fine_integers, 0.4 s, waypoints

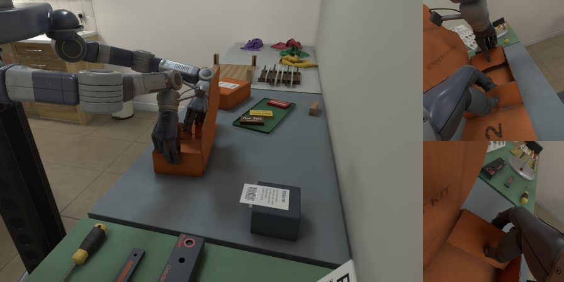R 504 -77 63, 11 -2 -99, -9 -100 1, 33, tips 15 21 125, 24 69 126, 6 68 126, -10 40 66, -21 39 60. L 509 139 50, -28 -35 -89, -7 94 -34, 0, tips 15 -41 123, 23 -52 125, 7 -54 127, -10 -43 56, -22 -41 50. Base. Camera 665 -838 539, -6 87 -48, 100 6 -1
50364,-7719,6329,31177,-1324,1805,3262,1523,2098,12450,2374,6880,12571,618,6841,12605,-980,4036,6553,-2139,3912,5978,50882,13861,5006,244,-28025,5099,0,1520,-4129,12253,2335,-5178,12547,672,-5358,12707,-1010,-4334,5599,-2175,-4131,5048,0,0,0

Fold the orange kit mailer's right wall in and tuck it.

50046,-8149,6106,30582,-1514,1579,1016,1524,3257,12299,2278,6402,12438,620,6363,12391,-981,4043,6304,-2143,3913,5652,50828,13839,4919,293,-27980,5140,3,2038,-7624,10154,1828,-3116,11494,396,-3140,11269,-1011,-4324,5559,-2133,-4140,5074,-2,7,-3
